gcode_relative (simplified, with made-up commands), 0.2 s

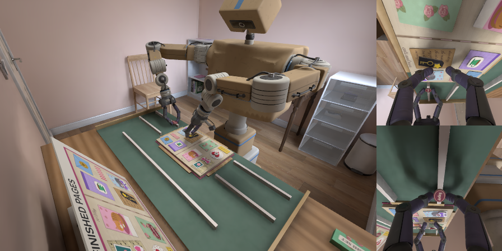R 285 -227 35, 0 43 -91, -100 1 0, 23, tips 0 -20 146, 0 20 147. L 313 -62 52, 8 -42 -91, 99 13 2, 25, tips 0 22 146, 0 -20 147. Base. Camera 798 448 524, -58 -63 -52, -74 67 2

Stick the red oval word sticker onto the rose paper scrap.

T1 G91 G1 X0.0 Y0.0 Z0.0 A0.0 B0.0 C0.0 S8.3
T2 G91 G1 X11.5 Y2.0 Z1.9 A0.6 B-3.9 C-0.1 S24.9
